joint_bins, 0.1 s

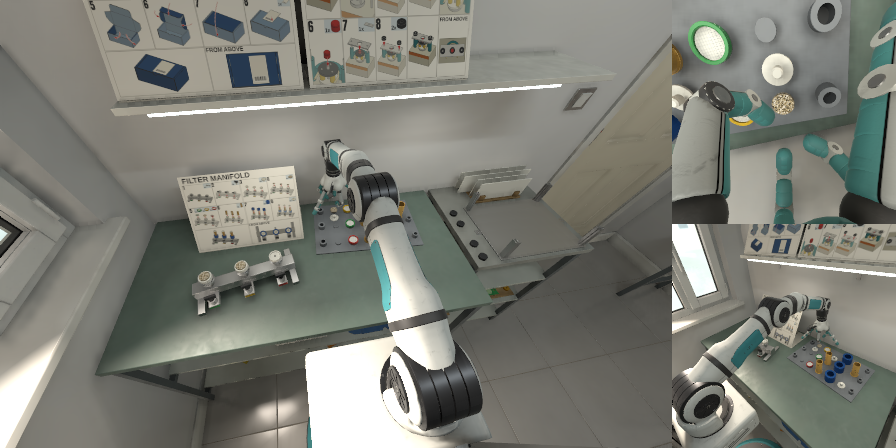R joints -4 66 46 0 67 -16, 789 46 78, 1 0 -100, 94 34 0, 40, tips 0 -28 133, 111 -36 131, 17 23 133, -16 23 133, -112 -36 129. Torso joints 713. Base. Camera 21 173 817, 65 -12 -76, -18 -98 0

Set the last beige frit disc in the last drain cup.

128 132 128 128 124 128 64 128 128 128 128 128 128 128 128 128 128 128 128 128 128 128 128 128 128 128
